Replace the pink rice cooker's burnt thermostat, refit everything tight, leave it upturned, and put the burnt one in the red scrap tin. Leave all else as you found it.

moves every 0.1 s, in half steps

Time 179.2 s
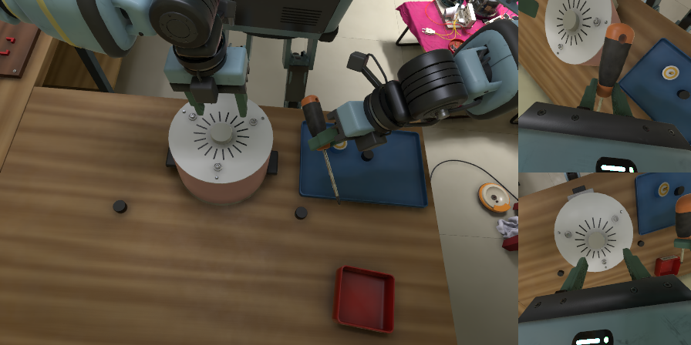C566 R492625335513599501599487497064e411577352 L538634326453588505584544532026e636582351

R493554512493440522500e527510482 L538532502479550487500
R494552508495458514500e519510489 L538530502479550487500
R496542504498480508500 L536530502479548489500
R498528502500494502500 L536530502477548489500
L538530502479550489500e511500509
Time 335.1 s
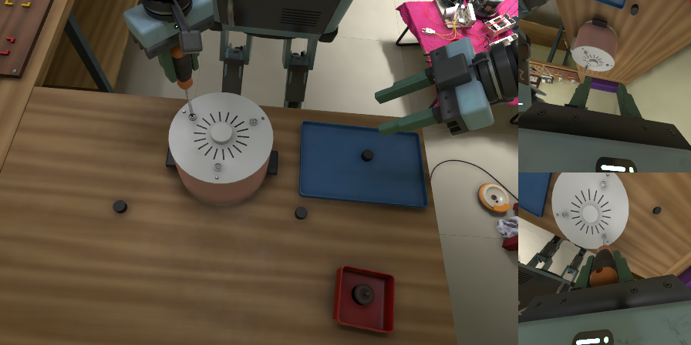C566 R476614346500600499417500445032e401562364 L553603323429571504495500400046e650584366

R502506502502612500500
R502506502502612500500
R502506502502612500500
R502506500502610500500e504480506
R502506500502610498500
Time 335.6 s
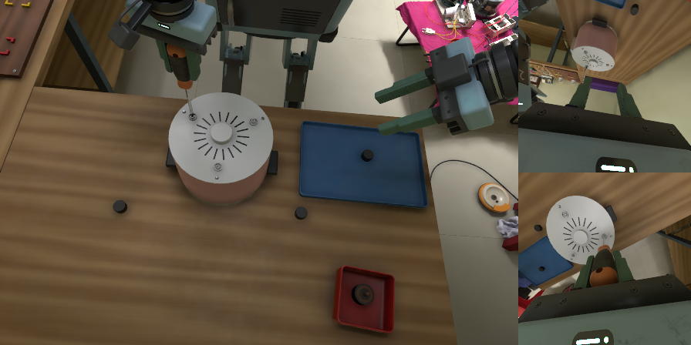C566 R476614346500600499410500544032e402556366 L553603323429571504495500400046e650584366

R502506500500598498500
R502506500500582500500e502484506
R502506500500550500500
R500506500500520498500
hold
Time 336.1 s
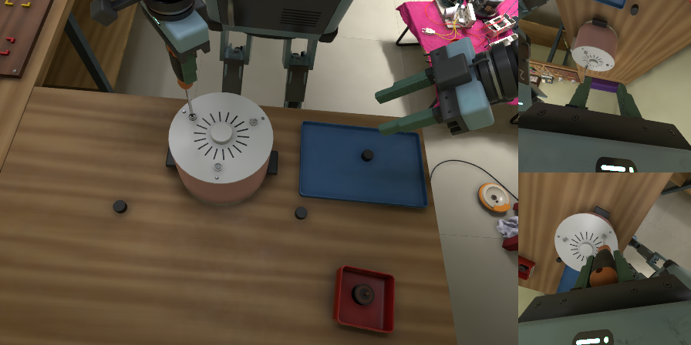C566 R476614347500600499442501581032e403552367 L553603323429571504495500400046e650584366

hold
R502496500
R502488500500496500500
R500488500500472500500
R500494500500442500500
